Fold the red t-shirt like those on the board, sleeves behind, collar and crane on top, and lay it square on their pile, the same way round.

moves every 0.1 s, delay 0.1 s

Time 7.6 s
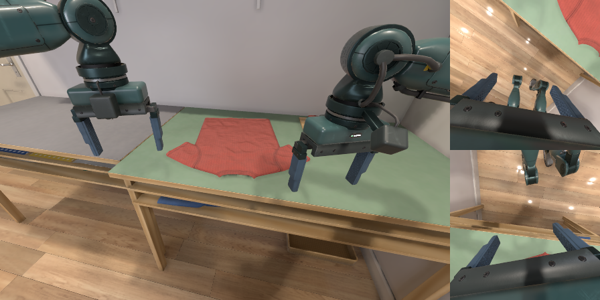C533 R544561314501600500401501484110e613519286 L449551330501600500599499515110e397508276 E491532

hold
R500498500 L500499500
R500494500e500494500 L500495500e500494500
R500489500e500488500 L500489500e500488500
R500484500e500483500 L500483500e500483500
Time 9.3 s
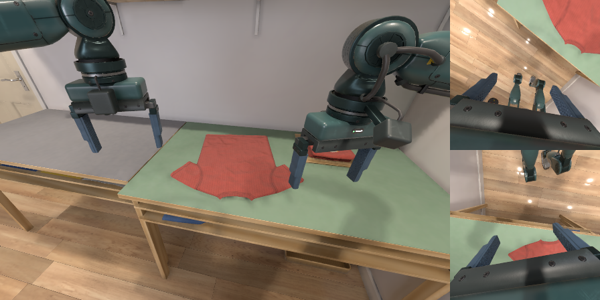C533 R544559314501600500401501484110e613519286 L449550330501600500599499515110e397507276 E491532

R500480500e500480500 L500480500e500480500
R500480500e500480500 L500480500e500480500
R500481500e500480500 L500481500e500481500
R500481500e500481500 L500481500e500481500
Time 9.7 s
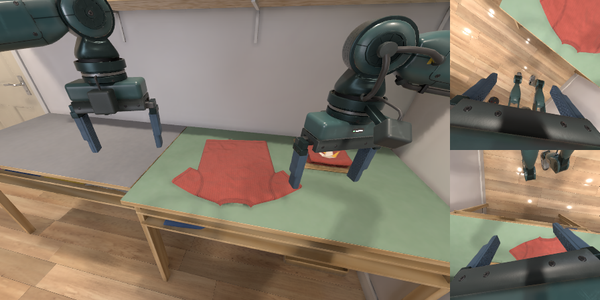C533 R544559314501600500401501484110e613518286 L449549330501600500599499515110e397507276 E491532

R500481500e500481500 L500481500e500481500
R500482500e500481500 L500482500e500481500
R500483500e500482500 L500483500e499482500
R500485500e501483500 L500485500e499483501
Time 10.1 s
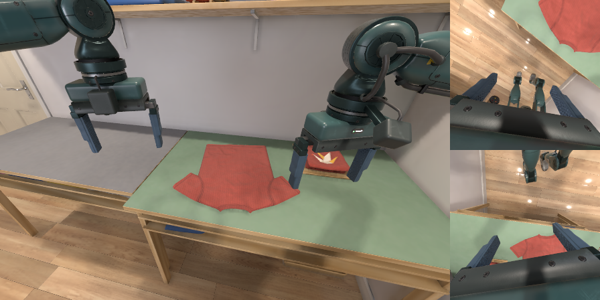C533 R544559314501600500401501484110e613519286 L449550330501600500599499515110e397507276 E491532

R500490500e501486500 L500490500e499486501
L500496500
hold
hold
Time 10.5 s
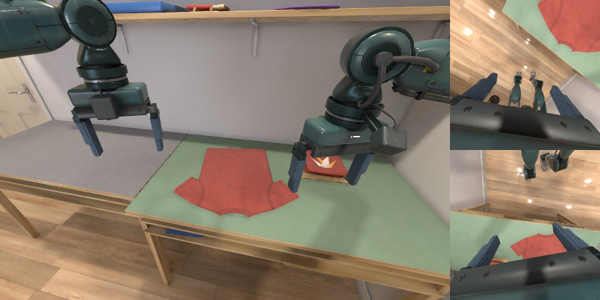C533 R544561314501600500401501484110e613519286 L449552330501600500599499515110e397508276 E491532

hold
hold
R500499500 E501501
E512517
E533545
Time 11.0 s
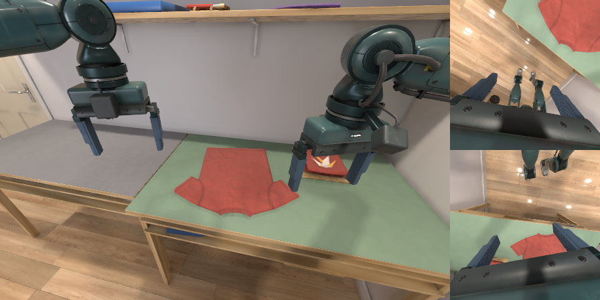C533 R545561313501600500401501485110e614519285 L451551331501600500599499514110e398507277 E492533

E556576
E569593
E566589
E547564
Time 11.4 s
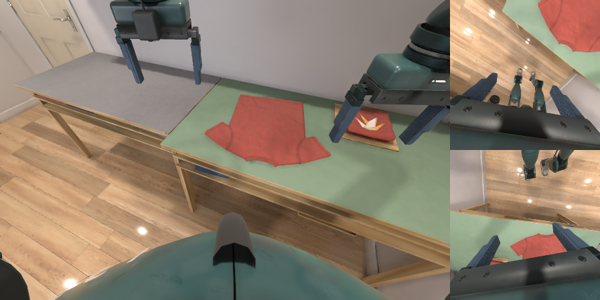C553 R565553302501600500401501510110e624512257 L478544343501600500599499489110e414500305 E506553

hold
hold
hold
hold
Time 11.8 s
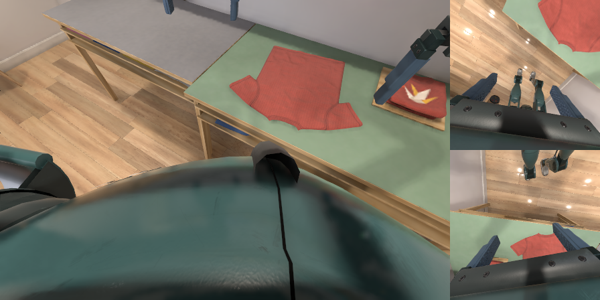C560 R571551298501600500402501519110e626509248 L488541346501600500598499480110e420498314 E511560

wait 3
E500488
E500463
E500436
E500422
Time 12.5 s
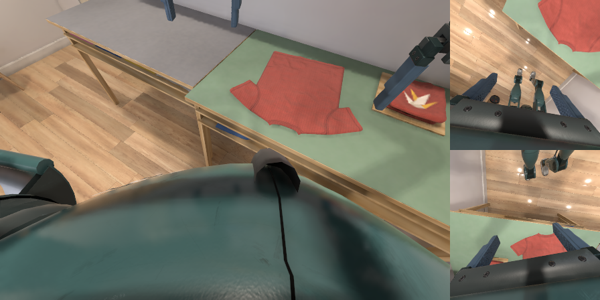C556 R571553296501600500402501519110e626511246 L488543345501600500598499480110e420499313 E511555

E500430
hold
hold
hold
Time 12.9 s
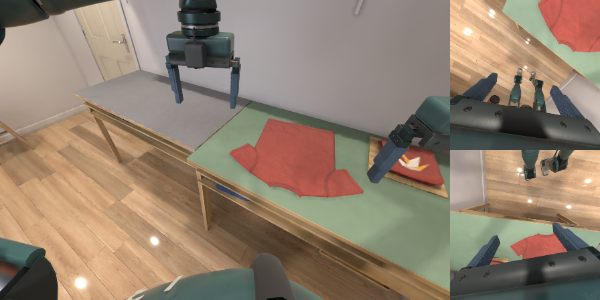C540 R571558293501600500402501519110e626516243 L488548342501600500598499480110e420505309 E511540

hold
hold
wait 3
B502502496
B505506491
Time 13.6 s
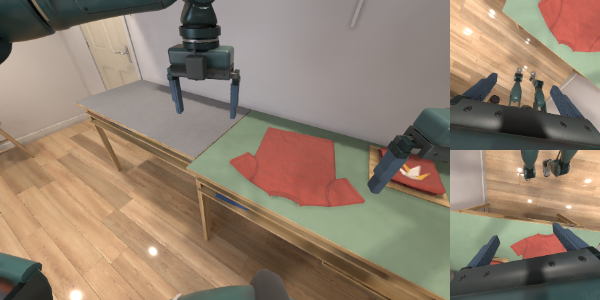C539 R571558293501600500402501519110e626517243 L488549342501600500598499480110e420505310 E511539

B508510486
B511514481
B514517475
B517520470
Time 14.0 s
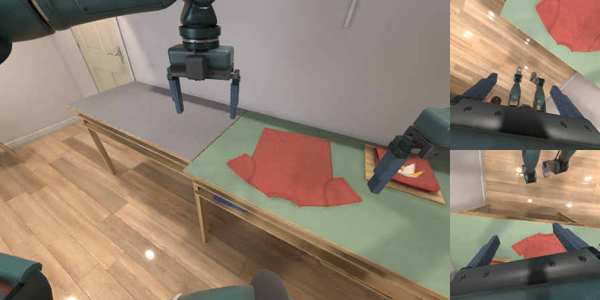C539 R571558293501600500402501519110e625517243 L488549342501600500598499480110e421505311 E511539

B519523466
B522525462
B524528458
B526530454
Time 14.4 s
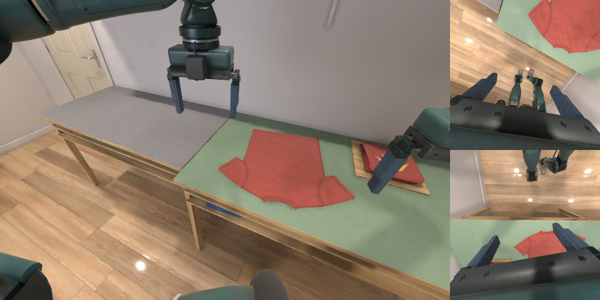C539 R571558293501600500402501519110e625517243 L488549342501600500598499480110e421505312 E511539

B528532451
B530533449
B531535447
B532536446
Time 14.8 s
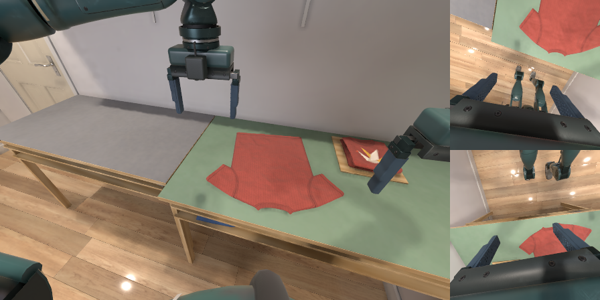C539 R571558293501600500402501519110e625517242 L488549342501600500598499480110e421505313 E511539

B532536444
B533536444
B533537444
B532537445
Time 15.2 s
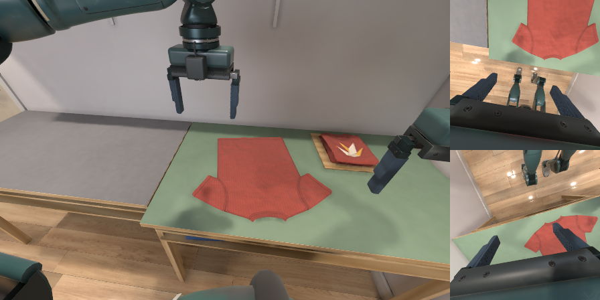C539 R571558293501600500402501519110e625517242 L488549342501600500598499480110e421505313 E511539

B531535446
B530534447
B529533449
B528532452
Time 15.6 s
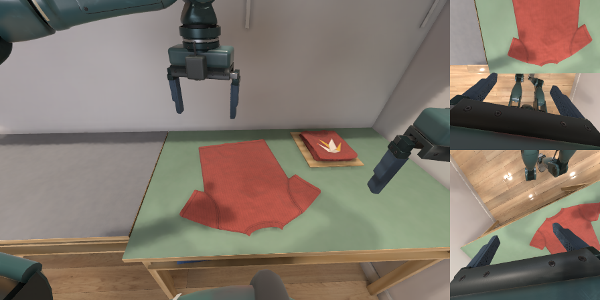C539 R571558293501600500402501519110e625517242 L488549342501600500598499480110e421505313 E511539

B526529456
B523527459
B521524463
B518522468
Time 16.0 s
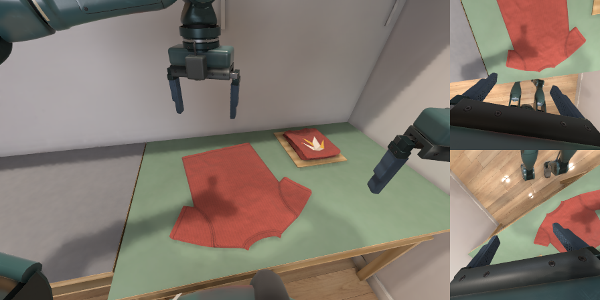C539 R571558293501600500402501519110e625517242 L488549342501600500598499480110e421505311 E511539

B516519473
L500500500 B513515477
B510512482
B507508487
